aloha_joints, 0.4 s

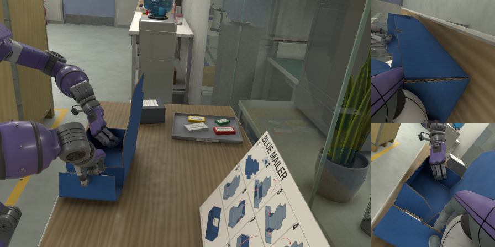R joints 101 59 -78 91 114 -62 -61, 514 -203 75, 2 6 -100, 14 99 6, 0, tips 18 39 105, 19 54 106, 6 44 66, -10 42 59. L joints 75 56 -68 117 43 -36 -38, 529 119 25, 70 7 -71, -4 100 7, 6, tips 13 -36 123, 21 -57 124, 5 -57 124, -13 -57 121. Torso joints 384. Base. Camera 715 -982 636, 6 90 -42, 100 -3 8
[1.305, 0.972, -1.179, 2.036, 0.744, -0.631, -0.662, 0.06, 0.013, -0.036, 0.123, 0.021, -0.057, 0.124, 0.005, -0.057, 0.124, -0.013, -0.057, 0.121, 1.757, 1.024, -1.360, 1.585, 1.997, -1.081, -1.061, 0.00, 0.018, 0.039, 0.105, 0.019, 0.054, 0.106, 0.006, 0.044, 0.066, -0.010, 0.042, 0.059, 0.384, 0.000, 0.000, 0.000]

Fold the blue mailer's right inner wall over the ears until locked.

[1.266, 0.968, -1.173, 2.026, 0.674, -0.601, -0.644, 0.00, 0.017, -0.046, 0.120, 0.021, -0.055, 0.123, 0.005, -0.055, 0.124, -0.012, -0.055, 0.121, 1.894, 0.915, -1.386, 1.656, 1.851, -1.166, -0.782, 0.00, 0.019, 0.051, 0.098, 0.022, 0.043, 0.100, 0.006, 0.044, 0.065, -0.010, 0.042, 0.058, 0.383, 0.000, 0.000, 0.000]
